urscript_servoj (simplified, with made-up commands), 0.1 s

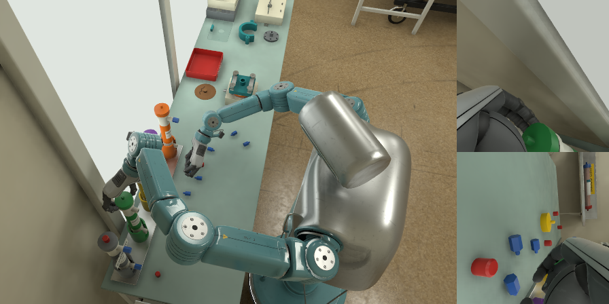R joints 66 31 -74 75 103 -42 -106, 588 -71 30, 56 25 -79, -40 92 0, 14, tips 18 26 107, 17 67 107, 6 44 74. L joints 120 21 -108 72 76 -98 107, 629 226 286, 0 0 -100, -47 -88 0, 46, tips 16 -15 124, 21 -76 125, 4 -77 125. Torso joints 258. Base. Camera 194 563 1254, 18 -52 -83, -93 -36 3
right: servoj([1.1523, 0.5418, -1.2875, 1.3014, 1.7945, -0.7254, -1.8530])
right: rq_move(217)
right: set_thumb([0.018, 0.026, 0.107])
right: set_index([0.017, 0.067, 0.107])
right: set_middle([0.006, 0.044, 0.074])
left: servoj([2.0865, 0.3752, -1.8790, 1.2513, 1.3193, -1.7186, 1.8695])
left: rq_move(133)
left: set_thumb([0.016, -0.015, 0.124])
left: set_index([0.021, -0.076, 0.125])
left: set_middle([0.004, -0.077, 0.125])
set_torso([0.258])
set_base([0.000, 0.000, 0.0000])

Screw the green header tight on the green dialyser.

right: servoj([1.1523, 0.5410, -1.2872, 1.2997, 1.7951, -0.7261, -1.8537])
right: rq_move(216)
left: servoj([2.1066, 0.5365, -1.8580, 1.4676, 1.2469, -1.5018, 1.5689])
left: rq_move(174)
left: set_thumb([0.017, -0.040, 0.119])
left: set_index([0.021, -0.061, 0.122])
left: set_middle([0.004, -0.069, 0.123])
set_base([0.000, 0.000, 0.0001])
